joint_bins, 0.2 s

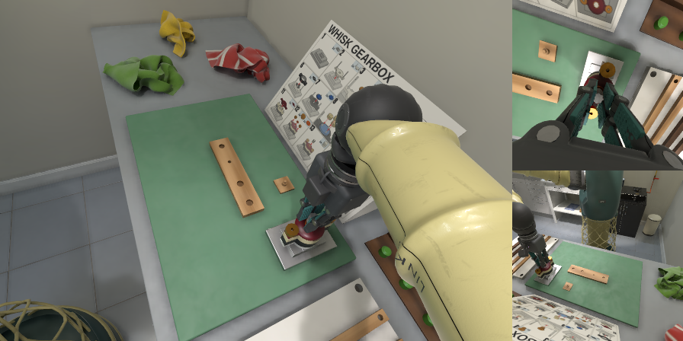R joints 121 50 52 100 107 74 61, 764 -324 946, 1 0 -100, -35 -94 0, 13. Torso joints 586. Base. Camera 498 -362 1361, 49 35 -80, 70 -71 12

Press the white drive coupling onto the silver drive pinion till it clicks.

127 127 128 128 128 127 129 19 128 128 128 128
